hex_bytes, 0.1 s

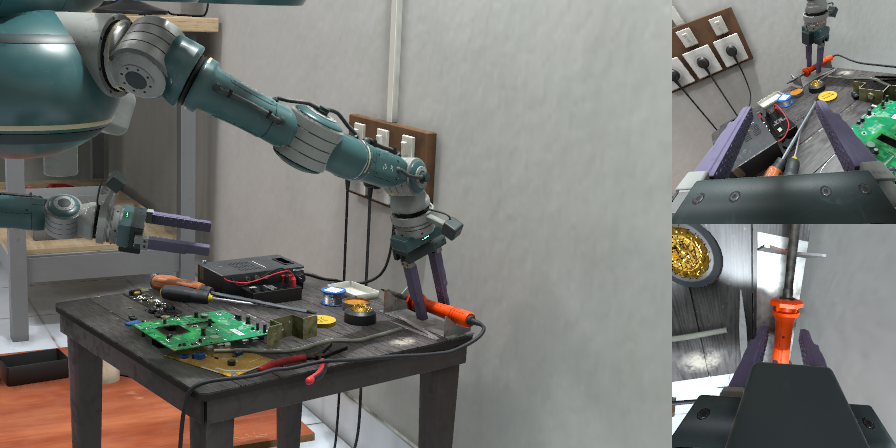R 172 472 1652, 25 95 18, 76 -31 58, 38. L -208 384 1713, 98 14 12, 9 23 -97, 80. Camera 504, 1 20 98, 100 -3 0

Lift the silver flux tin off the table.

80680A7628008008008538007FA8198468247B22CD
